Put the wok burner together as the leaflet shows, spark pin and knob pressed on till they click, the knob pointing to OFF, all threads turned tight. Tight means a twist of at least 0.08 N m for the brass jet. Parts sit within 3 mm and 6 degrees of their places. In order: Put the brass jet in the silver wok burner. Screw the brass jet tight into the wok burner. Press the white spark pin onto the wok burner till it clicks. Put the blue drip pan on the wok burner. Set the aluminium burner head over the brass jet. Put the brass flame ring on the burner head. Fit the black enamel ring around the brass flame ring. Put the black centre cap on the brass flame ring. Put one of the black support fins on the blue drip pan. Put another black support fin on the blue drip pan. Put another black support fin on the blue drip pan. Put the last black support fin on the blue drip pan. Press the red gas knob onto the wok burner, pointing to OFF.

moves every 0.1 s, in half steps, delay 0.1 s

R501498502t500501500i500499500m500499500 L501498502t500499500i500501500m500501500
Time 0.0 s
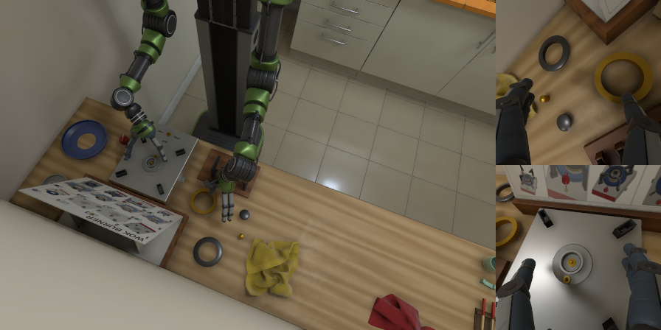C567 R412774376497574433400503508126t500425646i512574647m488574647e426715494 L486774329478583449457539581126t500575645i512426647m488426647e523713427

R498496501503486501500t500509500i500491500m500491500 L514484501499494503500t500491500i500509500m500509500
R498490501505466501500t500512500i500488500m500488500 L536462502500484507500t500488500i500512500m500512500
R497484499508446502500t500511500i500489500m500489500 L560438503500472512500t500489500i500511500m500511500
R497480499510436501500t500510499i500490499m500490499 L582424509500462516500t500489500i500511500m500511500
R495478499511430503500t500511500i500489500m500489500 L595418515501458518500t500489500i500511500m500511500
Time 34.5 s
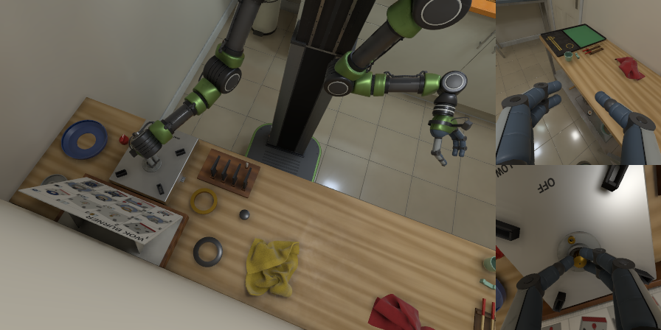C567 R415776374501600499569499427009t500486644i512510646m488514646e488705423 L680720356542557430414500449050t500534645i512467647m488467647e591709426

R501496502503658501500
R501496502502656499500
R501496502502656499500
R499494503502624499500
R499494503502578499500
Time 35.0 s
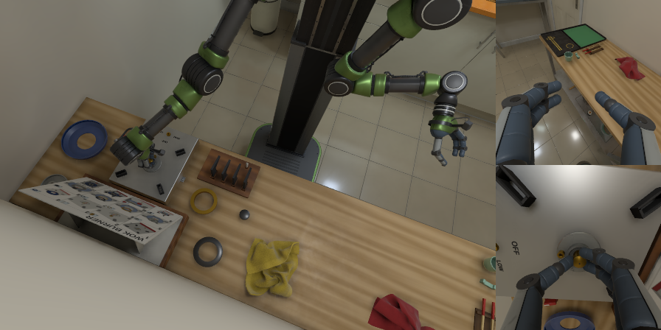C567 R416776374499600499471499404009t500486644i512510646m488513646e473693412 L680720356542557430414500449050t500534645i512467647m488467647e591709426

hold
hold
hold
R498494504499502498500
hold
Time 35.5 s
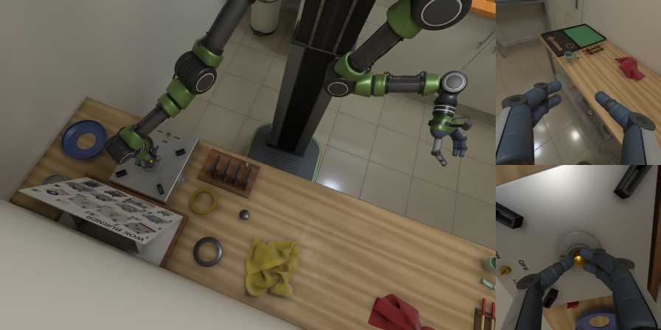C567 R416776373499600501449500414009t500486644i512510646m488513646e469689411 L680720356542557430414500449050t500534645i512467647m488467647e591709426

hold
hold
R498494504500496500500t500513494i500492496m500490496
R496492505500486500500t500506498i500496499m500495499
R494494506498446501500t500499500i500501500m500501500
R494494506498402501500t500498500i500501500m500502500
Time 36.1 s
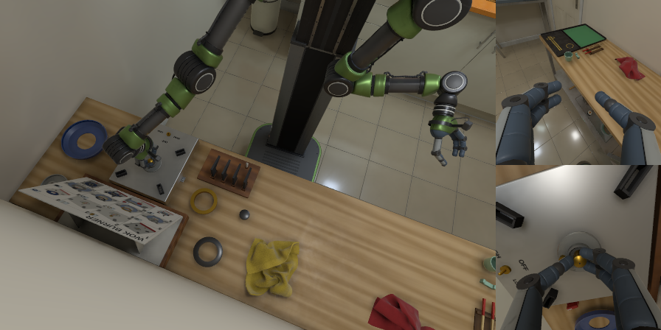C567 R416776374500600501451500413010t500486644i512511646m488514646e468688411 L680720356542557430414500449050t500534645i512467647m488467647e591709426

R494494506498368501500t500497500i500502500m500503500
R496496505500352500500i500501499m500503500
R499496503503346501500
R500498504503344501500t500501500
R502498503502342503500t500501500
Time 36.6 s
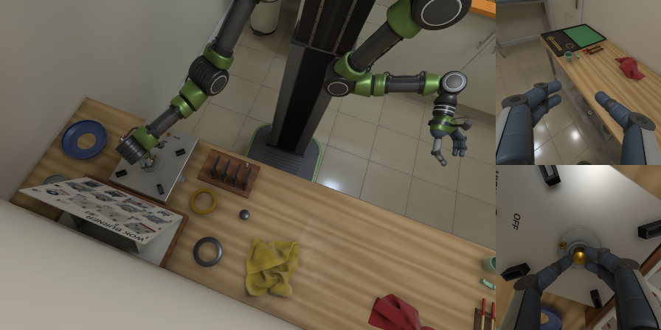C567 R415775374500600498528498404018t500482645i512517647m488517646e480698416 L680720356542557430414500449050t500534645i512467647m488467647e591709426

R500496504502342503500i500496499
R502496503500342504500i500496498
R501496502499344503500i500495498
R500498500499350503500
R498498501498358504500
